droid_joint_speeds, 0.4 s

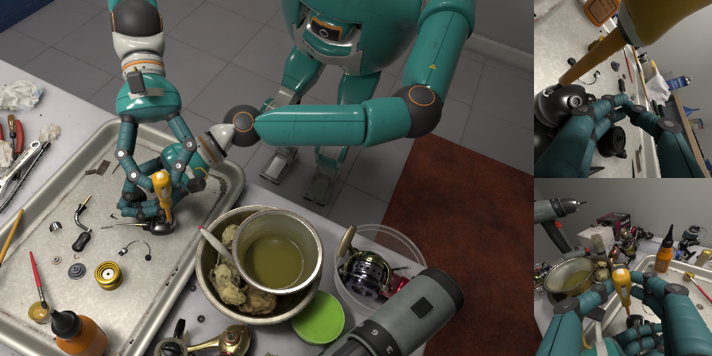R joints 141 58 -100 77 -77 19 -77, 784 -22 901, 66 60 -45, 64 -76 -7, 17, tips 0 -18 145, 12 15 146, -12 16 146. L joints 116 35 -75 70 -155 35 35, 796 -95 782, 81 -46 -35, 1 -60 80, 0, tips 0 7 145, 12 -1 145, -12 -2 146. Torso joints 230. Camera 1026 223 1375, -55 -20 -81, -46 88 9

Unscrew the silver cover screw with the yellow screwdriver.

[0.32, -0.11, -0.44, 0.24, -1.54, 0.09, 2.05, 0.99, 0.000, -0.003, 0.000, 0.000, 0.000, 0.000, 0.000, 0.003, 0.001, 0.00, 0.00, 0.00, 0.00, 0.00, 0.00, 0.00, 1.00, 0.000, 0.000, 0.000, 0.000, 0.000, 0.000, 0.000, 0.000, 0.000, 0.001]
